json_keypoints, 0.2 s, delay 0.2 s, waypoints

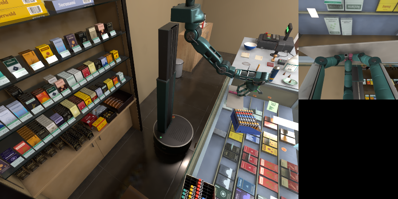R 519 59 1024, -54 2 -84, -44 -86 27, 11, tips 0 -19 152, 17 10 152, -2 1 144. Base. Camera 386 -1114 1826, -41 62 -67, 86 51 -5
{"arm": {"points": [584.1, 56.8, 1124.7, 525.8, 71.8, 1019.8, 512.3, 45.6, 1028.0], "thumb": [0.0, -19.0, 151.6], "index": [17.4, 10.0, 151.6], "middle": [-1.6, 0.9, 143.9]}, "base": [0.0, 0.0, 0.000]}

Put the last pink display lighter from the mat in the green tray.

{"arm": {"points": [586.3, 65.1, 1178.9, 533.5, 77.4, 1071.3, 524.8, 59.9, 1075.5], "thumb": [0.0, -14.0, 149.6], "index": [10.4, 6.0, 148.5], "middle": [-9.2, 5.0, 148.8]}}
